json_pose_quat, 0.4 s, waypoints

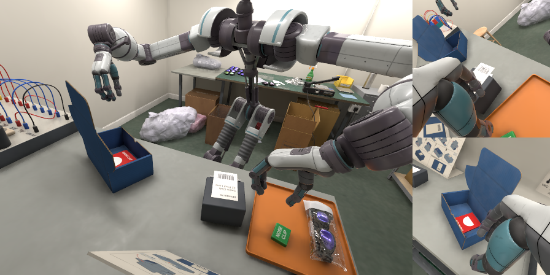R 649 -201 205, -16 20 -97, 75 66 1, 40, tips 22 28 154, 29 88 155, 6 88 155. L 524 504 134, 1 0 -100, -22 98 -1, 53, tips 22 -22 153, 30 -95 155, 6 -95 154. Base. Camera 918 605 491, -62 -59 -51, -72 69 9
{"right": {"position": [0.649, -0.201, 0.205], "rotation": [0.116, -0.406, -0.905, -0.059], "gripper": 0.040, "thumb": [0.022, 0.028, 0.154], "index": [0.029, 0.088, 0.155], "middle": [0.006, 0.088, 0.155]}, "left": {"position": [0.524, 0.504, 0.134], "rotation": [0.006, -0.108, 0.994, -0.003], "gripper": 0.053, "thumb": [0.022, -0.022, 0.153], "index": [0.030, -0.095, 0.155], "middle": [0.006, -0.095, 0.154]}, "base": [0.000, 0.000, 0.000]}

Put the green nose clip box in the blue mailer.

{"right": {"rotation": [0.116, -0.400, -0.908, -0.057]}, "left": {"position": [0.527, 0.552, 0.073], "rotation": [0.002, -0.121, 0.993, 0.002], "thumb": [0.021, -0.022, 0.153], "middle": [0.006, -0.094, 0.154]}}
